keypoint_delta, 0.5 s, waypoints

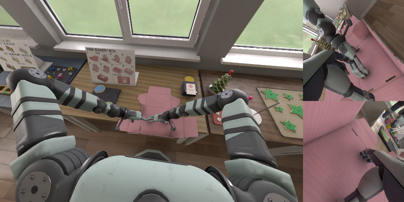R 46 740 265, -1 100 2, -99 -1 11, 81, tips 12 -31 88, 17 110 90, 3 111 90, -11 111 88. L -82 637 242, 12 99 6, -99 12 -9, 53, tips 13 5 104, 12 -84 104, 6 -36 62, -8 -34 56. Base. Head 7 58. Camera 738, 0 85 53, 100 0 0

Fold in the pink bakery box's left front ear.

R499509500510496496510505497t500502502i500500500m499484509r500500500 L483528427512504487523491507t500505499i501496499m500500500r500501499 B500500501 E499498
